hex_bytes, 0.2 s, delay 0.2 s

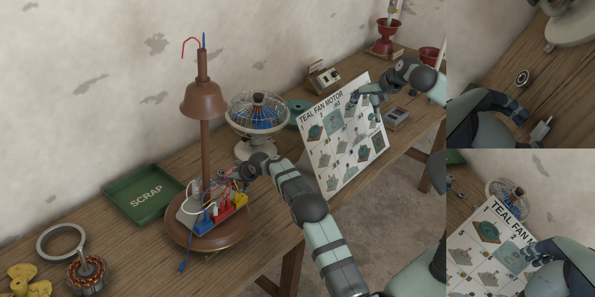R 413 747 1134, 0 100 0, -60 0 80, 81, tips 13 -10 103, 18 89 104, 3 90 105, -11 90 102. L 47 1034 1112, 3 100 4, 72 0 -69, 32, tips 13 -17 105, 20 -62 105, 6 -61 105, -8 -34 55. Camera 1060, 0 61 79, 100 0 0

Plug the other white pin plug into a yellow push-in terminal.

8008008008008008000008008008008008008008008008008008008008037FD8448017FE7C8C728027D880080082B80080082C800800800800
